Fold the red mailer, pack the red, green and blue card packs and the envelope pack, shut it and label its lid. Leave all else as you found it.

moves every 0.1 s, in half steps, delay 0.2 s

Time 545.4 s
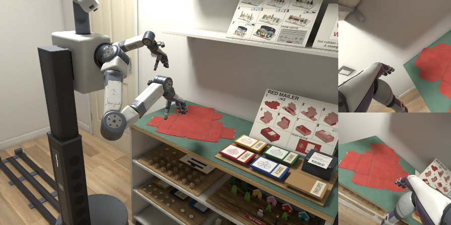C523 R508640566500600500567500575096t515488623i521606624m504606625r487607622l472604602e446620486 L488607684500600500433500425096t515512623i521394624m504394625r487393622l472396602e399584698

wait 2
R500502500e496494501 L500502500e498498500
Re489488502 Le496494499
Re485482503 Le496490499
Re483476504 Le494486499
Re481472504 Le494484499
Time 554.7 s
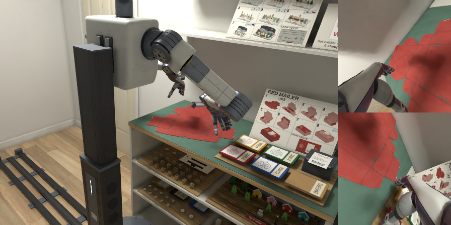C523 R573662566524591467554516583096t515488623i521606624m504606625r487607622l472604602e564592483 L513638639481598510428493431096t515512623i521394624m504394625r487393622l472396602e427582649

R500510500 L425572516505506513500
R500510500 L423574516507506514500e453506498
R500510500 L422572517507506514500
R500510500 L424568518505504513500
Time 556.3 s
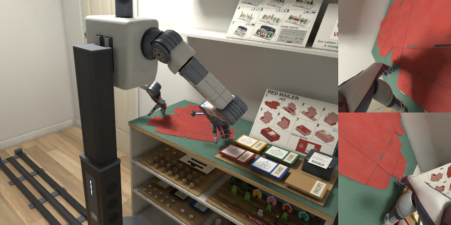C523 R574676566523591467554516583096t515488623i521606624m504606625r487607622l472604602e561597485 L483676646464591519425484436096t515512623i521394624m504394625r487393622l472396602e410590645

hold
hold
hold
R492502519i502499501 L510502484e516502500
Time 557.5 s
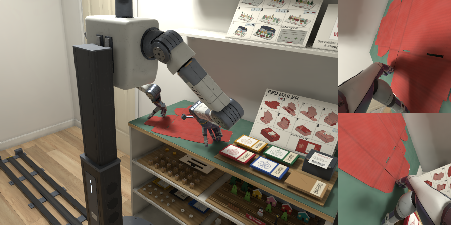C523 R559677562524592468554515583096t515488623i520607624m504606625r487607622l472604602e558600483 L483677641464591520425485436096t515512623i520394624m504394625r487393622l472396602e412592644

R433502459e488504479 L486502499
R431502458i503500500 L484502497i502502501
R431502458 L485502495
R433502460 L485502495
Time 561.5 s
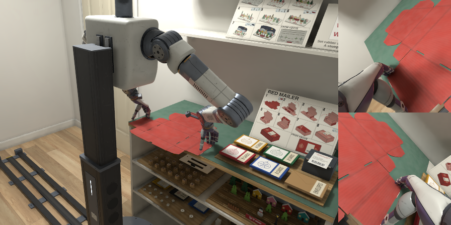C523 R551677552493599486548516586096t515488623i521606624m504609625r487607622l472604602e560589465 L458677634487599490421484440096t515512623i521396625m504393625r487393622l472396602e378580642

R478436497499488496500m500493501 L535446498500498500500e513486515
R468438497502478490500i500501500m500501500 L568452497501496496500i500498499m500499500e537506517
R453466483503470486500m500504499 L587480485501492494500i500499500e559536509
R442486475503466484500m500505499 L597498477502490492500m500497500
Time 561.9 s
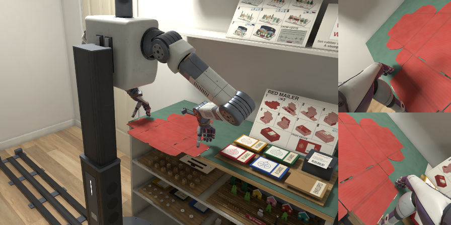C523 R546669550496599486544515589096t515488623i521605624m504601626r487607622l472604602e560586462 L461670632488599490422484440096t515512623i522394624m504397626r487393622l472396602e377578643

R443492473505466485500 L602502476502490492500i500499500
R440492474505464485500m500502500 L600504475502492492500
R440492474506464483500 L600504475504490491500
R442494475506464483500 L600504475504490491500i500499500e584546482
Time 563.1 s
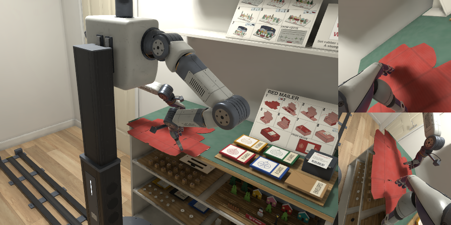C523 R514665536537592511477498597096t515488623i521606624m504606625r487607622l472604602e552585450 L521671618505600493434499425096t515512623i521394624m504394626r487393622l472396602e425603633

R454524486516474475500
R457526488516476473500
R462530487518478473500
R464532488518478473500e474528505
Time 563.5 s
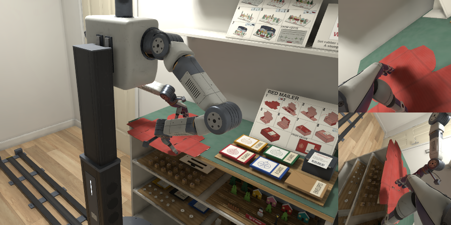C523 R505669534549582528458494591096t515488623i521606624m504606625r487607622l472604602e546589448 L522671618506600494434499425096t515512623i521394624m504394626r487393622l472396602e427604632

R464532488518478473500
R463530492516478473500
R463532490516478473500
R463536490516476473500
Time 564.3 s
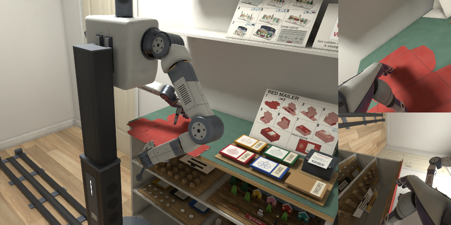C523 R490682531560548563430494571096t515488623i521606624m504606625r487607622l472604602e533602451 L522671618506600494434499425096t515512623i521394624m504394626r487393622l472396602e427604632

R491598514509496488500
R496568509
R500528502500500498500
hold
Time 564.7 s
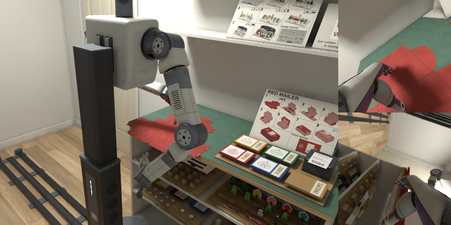C523 R487699533561534572425497566096t515488623i521606624m504606625r487607622l472604602e522614462 L522671618506600494434499425096t515512623i521394624m504394626r487393622l472396602e427604632

R502500498
hold
R510500510 L502512502
R524500528 L507536506500502498500
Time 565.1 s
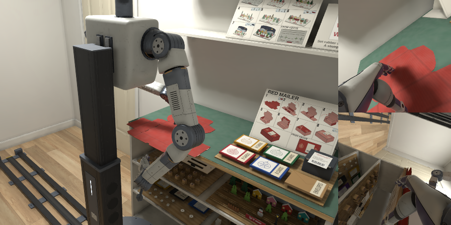C523 R487701533561534572425497566096t515488623i521606624m504606625r487607622l472604602e520616464 L522671618506600494434499425096t515512623i521394624m504394626r487393622l472396602e427604632

R536498543500502500500 L509548506
R539498548 L505538503500502500500
R537492543 L502524498
R533484536 L498522500
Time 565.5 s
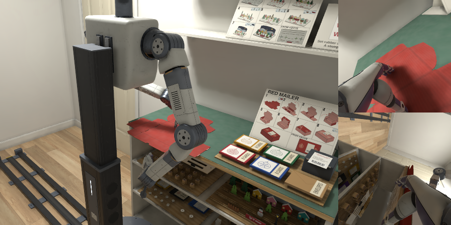C523 R492701539562534571425497566096t515488623i521606624m504606625r487607622l472604602e522616465 L524678619507600494434500425096t515512623i521394624m504394626r487393622l472396602e428605630

R523464528 L498524500m501499500
R515436518
R511416513 Lm502500501
R511410513
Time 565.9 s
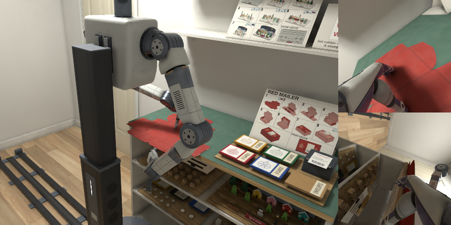C523 R497695545562534571425497566096t515488623i521606624m504606625r487607622l472604602e527614466 L524679619508600496434503425096t515512623i521394624m503394624r487393622l472396602e428606629

R516410518
R521412523 Lm502499502
R528416531
R533420536l498500500 Lt500498501m502499502
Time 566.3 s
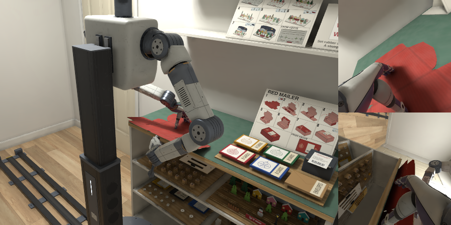C523 R499679547562534571425497566096t515488623i521606624m504606625r487607622l473604602e535606458 L524679619508600496434503425096t515513623i521394624m503394624r487393622l472396602e428607629

R540424542 Lm503498502
R543428546
R548436552e533478507 Lt500498501m503498501
R553442557l497501499e534482514
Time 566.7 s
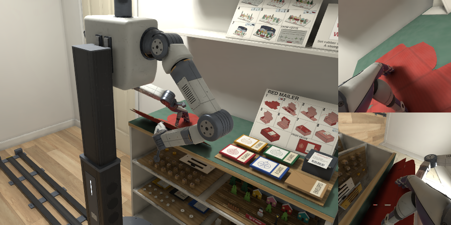C523 R506661555562534571425497566096t515488623i521606624m504606625r487607622l473604603e542599455 L524679619508600496434502425096t515513623i521394624m503395625r487393622l472396602e429606629

R533470534
R492518490500502502500 Lt500498501m503498501
R461556456l500503498 Lm503497501
R453574446 Lt500497501
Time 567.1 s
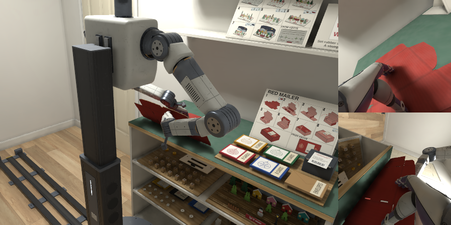C523 R512652562562534571425497566096t515488623i521606624m504606625r488607621l471602604e548595456 L524679619508600496434503425096t515513623i521394624m504395625r487393622l472396602e428607629

R458580452l500503498 L498522500
R462586459
R464588459 L493500503
R459588454l499504498 L482460506m503497500e483476531
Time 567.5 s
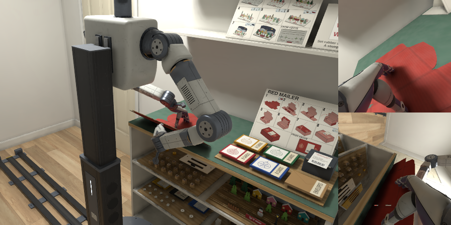C523 R503667552562534571426497567096t515488623i521606624m504606625r488607622l473602604e541600455 L524679619509600497434503425096t515512623i521394624m504394625r487393622l472396602e428607628

R453556446 L471424520492502500500e462462549
R442502438l499502499 L458408532491502496500t500501499m498501499e440454556
R449448446 L441422546484502490500m497502499e416450553
R471410467 L433444563479504485500t500502499m498502500e395444548
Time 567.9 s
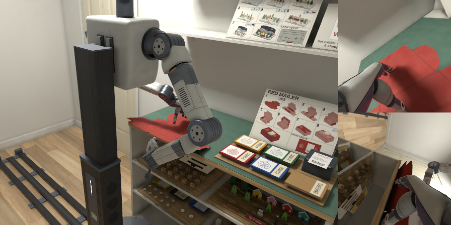C523 R494681542562534571426497567096t515488623i521606624m504606625r488607622l472605602e533607457 L520670621508599493434500425096t515510624i521394624m507391626r487393622l472396602e424603633

R492392488 L428464576474504480500m499501500e382438541
R502386498 L426474582470502479500e384432532
R512396509 L427474580470502479500e396426524
R525412524 L424474581470502477500e410420519
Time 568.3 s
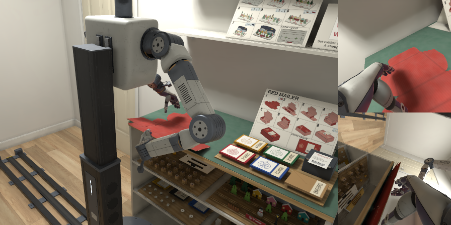C523 R489662535562535570426497567096t515488623i521606624m504606625r488607622l472604602e534600449 L506659633519596478432497427096t515512623i521394624m504393625r487393622l472396602e404592643

R535444536 L435480570476502480500
R534482538 L456490550483502486500
R531506534 L473498537486502489500
R530514531 L479502530488502491500
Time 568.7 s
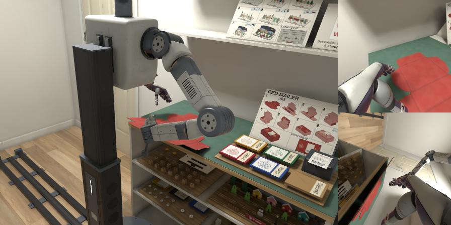C523 R494647540562535570426497567096t515488623i521606624m504606625r488607622l472604602e540592445 L493654647532587461430494429096t515512623i521394624m504393625r487393622l472396602e386577647

R528514531 L480502524488502491500
R526514528 L485504521488500491500
R521512523 L500514510489500493500e564440537
R518510520 L505520507491500494500
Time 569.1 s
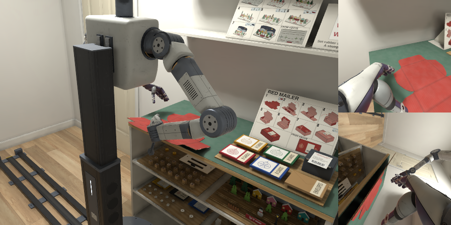C523 R500650547562535570426497567096t515488623i521606624m504606625r488607622l472604602e542593448 L489654653537580453428492431096t515512623i521394624m504393625r487393622l472396602e385569650

R516508518 L493516521e589430534
R517508516 L486514526496502499500
R515508516e511504515 L489516520494502499500
R513508517 L494518509493502496500
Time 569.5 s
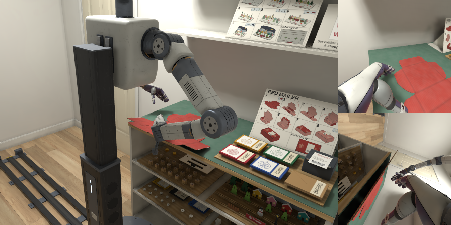C523 R503651551562535570426497567096t515488623i521606624m504606625r488607622l472604602e543594450 L488656656540576449428492431096t515512623i521394624m504393625r487393622l472396602e399556658

R515508518 L498518510493502496500
R516510518 L500518510495500497500
R518510518 L502520511495502497500
R531520534 L508544518490502492500e539548492
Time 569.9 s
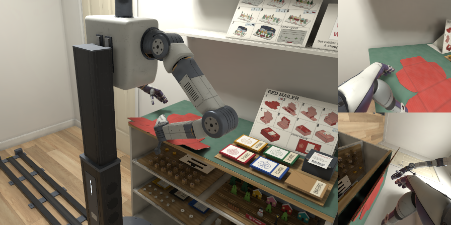C523 R506653555562535570426497567096t515488623i521606624m504606625r488607622l472604602e545595452 L487659659541573445427491432096t515512623i521394624m504393625r487393622l472396602e408554659

R547536554 L517574526482504488500e554594479
R552564559 L516570520484504490500e542594477
R542586548 L508536510
R523582526 L502508502498500500500
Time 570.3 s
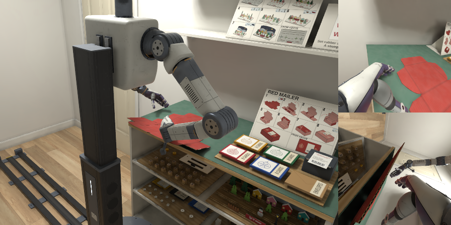C523 R514659563562534571426497567096t515488623i521606624m504606625r488607622l472604602e546597456 L490669662544565438425489435096t515512623i521394624m504393625r487393622l472396602e416563657

R505558503
R495544493
R493538492
R497534495
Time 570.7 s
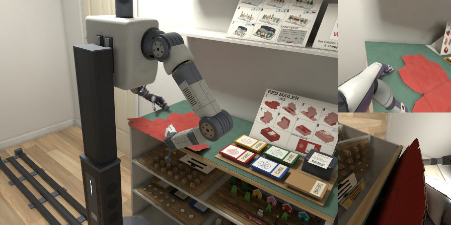C523 R518673567562534571426497567096t515488623i521606624m504606625r488607622l472604602e544604464 L490672663544563436424489436096t515512623i521394624m504393625r487393622l472396602e418570655

R498526500
R500520500
R498520498
R498516498i502500500
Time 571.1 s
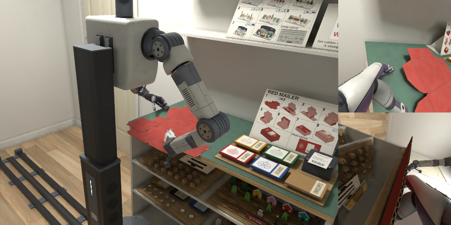C523 R517680567562534571426497567096t514488623i520606624m504606625r488607622l472604602e542607467 L490672663545563437424489435096t515512623i521394624m504393625r487393622l472396602e418569656

Rt504500500
Rt506500500i504500500
R502510498t507501501
Rt508501501i505500500
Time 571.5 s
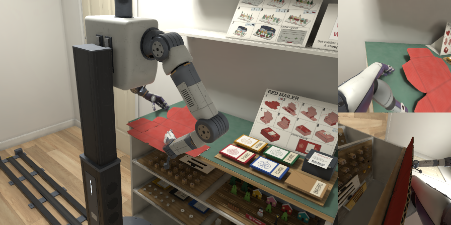C523 R517681567562534571426496567096t510487622i516606624m504606625r488607622l472604602e541608468 L490672663545563437424489435096t515512623i521394624m504393625r487393622l472396602e418569656

R500510498t509501501i506500501
Rt510501501i507499501
Rt511501501i508498501
Rt512501501
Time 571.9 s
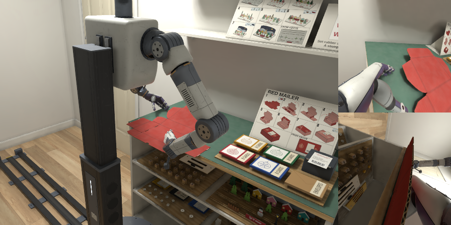C523 R517681567562534571426496567096t511487622i516606624m504606625r488607622l472604602e541608468 L490672663545563437424489435096t515512623i521394624m504393625r487393622l472396602e418569656

Rt512502501i508497501
Rt513502501i509495502
Ri509493503
Rt513503501i509491503
Rt513503501i509491503 L507502497
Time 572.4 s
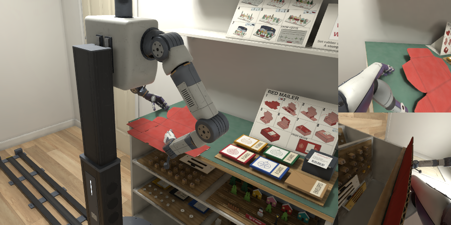C523 R517680567562533571426496567096t512486622i518605624m504606625r488607622l472604602e541608468 L490672663545563437424489435096t515512623i521394624m504393625r487393622l472396602e418569656

Rt514504501i510491502 L532504474e495514497
Ri510490502 L557504447e487522493
Rt514506502i509490503 L555480436502502500500e468508497
Ri509488503 L534450440504504501500
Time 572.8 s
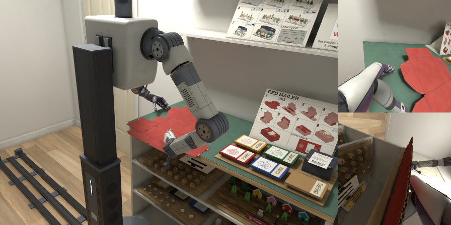C523 R517680567561533572425495566096t514485622i520604624m504606625r488607622l472604602e542608468 L494672659545563437424489436096t515512623i521394624m504393625r487393622l472396602e418570655

Rt514507502i509487503 L505420448504506499500
Rt514508502 L481408455504508499500
Rt513509502 L465406455508512500500
Rt512509502 L458412452512516501500i501501500
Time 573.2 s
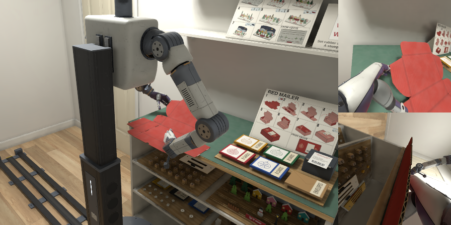C523 R517680567562533572425495566096t514485622i520602625m504606625r488607622l472604602e542608468 L498661647543565437423490437096t515512623i521394624m504393625r487393622l472396602e410568656

L449424446516522502500
Rt511507502 L439436441518526500500
Rt510505501i509488503 L437454441521530499500
Rt509504501 L440472446521532497500
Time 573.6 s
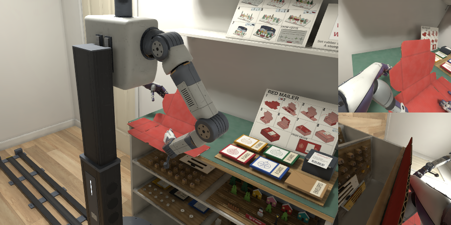C523 R517680567562533571426495567096t514487622i520602625m504606625r488607622l472604602e541608468 L488644637535571439416496446096t515512623i521394624m504393625r487393622l472396602e394555657

L447486451522532495500
Rt508503500 L453494455522532493500
Ri510489502 L462506459522532493500i501502500
L473514465522532493500i501503501
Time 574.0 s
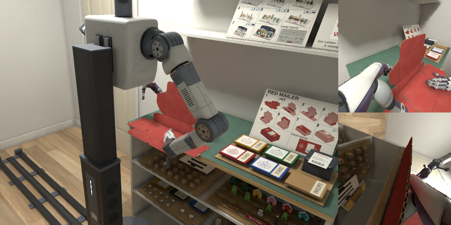C523 R516680567562533571426495567096t514488623i520602625m504606625r488607622l472604602e541608468 L477639628526579444407504462096t515512623i521394624m504393625r487393622l472396602e383547654

Rt505503501i510489502 L482522469522532493500i501505501
Rt506503501 L488528473522532493500i500506502
Rt503504501 L493532476522534493500i500507502
Rt505503501 L498534481520532492500i500507502
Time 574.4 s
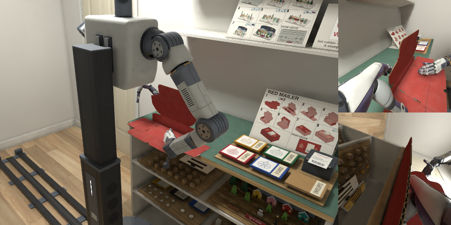C523 R516680567561533572426494567096t513488622i521601625m504606625r488607622l472604602e541608468 L470642620519587454402515488096t515512623i521396624m504393625r487393622l472396602e380547653

Rt503503501 L505538487520532492500i500507502
Rt506503501 L508542490520532492500i500506502
L512544492520534494500i500505501
Rt505503500 L515544495522534495500i500504501
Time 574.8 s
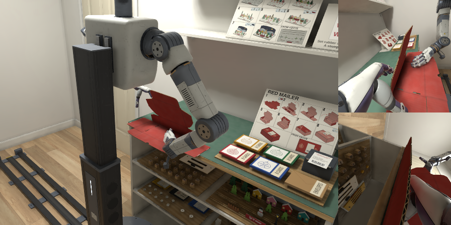C523 R516680567561533572426493567096t512489622i521601625m504606625r488607622l472604602e541608468 L469649616514592464403521514096t515512623i521403626m504393625r487393622l472396602e385551654

Rt506502500 L518546500522534495500
Rt504503501 L520544502522532495500i500501500
Rt506502501 L521544505522532495500
Rt505502501 L525544510522532495500i500499500
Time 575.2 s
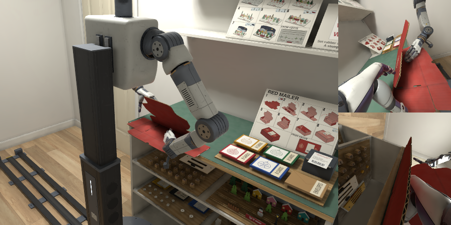C523 R516680567561533572426493567096t513489622i521601625m504606625r488607622l472604602e541608468 L472658616511596475410521539096t515512623i521406627m504393625r487393622l472396602e395555657

Rt504502501 L528544512521532497500
L526544512521530497500
L516538503518520502500
Rt506502501 L501530494514508509500i501500500
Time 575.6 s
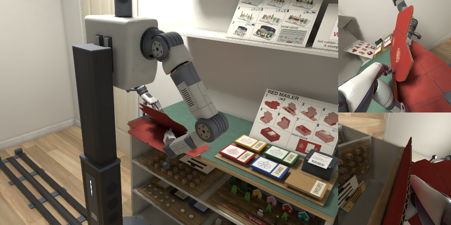C523 R516680567561533572426493567096t513489622i521601625m504606625r488607622l472604602e541608468 L476666618511598485421517559096t515512623i520404627m504393625r487393622l472396602e407558658

Rt505502501i510489502 L494528490511500513500
Rt506502501 L492534488511498513500i501499499
Rt505502500 L496532491
Ri510489502 L499530496508500510500i502500500
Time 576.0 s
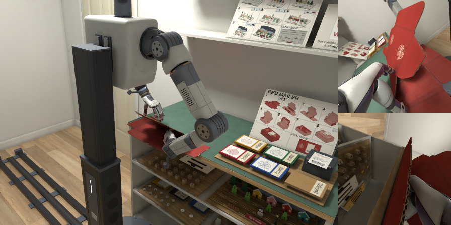C523 R516680567562533572426493567096t513489622i521601625m504606625r488607622l472604602e541608468 L477670618508599493426510567096t515512623i520402626m504393625r487393622l472396602e415558658

Rt506502500
Rt505502501 L501528496i503502501
Rt501503501l498501500 Li504503501
Rt505502501 Li504504501
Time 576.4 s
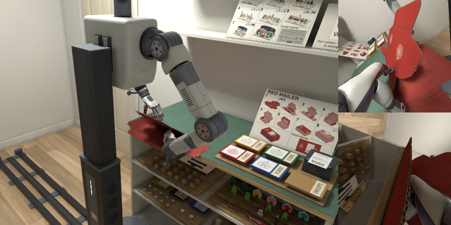C523 R516680568562533572426493567096t513489622i521600625m504606625r488607622l473604602e541608468 L476671618507600494426510567096t515512623i519401625m504393625r487393622l472396602e415559658

Rt501503501
Rt506502501 L499528494i504505501
Rt504502500l497501499
Rt506502500 Li503506502
Rt504502501
Rt504502501l497502499 Li503507502
hold
